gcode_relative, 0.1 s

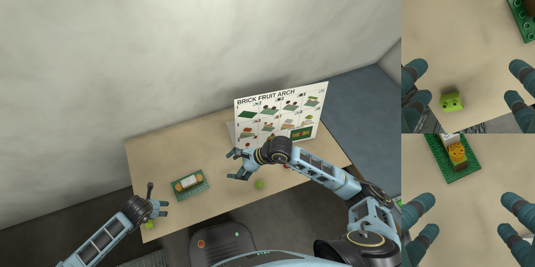R 403 -89 950, 15 55 -82, 97 -25 0, 63, tips 19 -40 131, 19 40 131, -19 40 131, -19 -40 131. L 340 257 851, 13 -5 -99, -33 -94 0, 79, tips 19 48 131, 19 -47 131, -19 -48 131, -19 48 131. Base. Camera 205 72 1708, 44 -8 -89, -24 -97 -3

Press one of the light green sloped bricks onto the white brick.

T1 G91 G1 X0.0 Y0.0 Z0.0 A0.0 B0.0 C0.0 S63.6
T2 G91 G1 X-6.3 Y9.4 Z-5.0 A0.3 B1.7 C3.3 S79.3
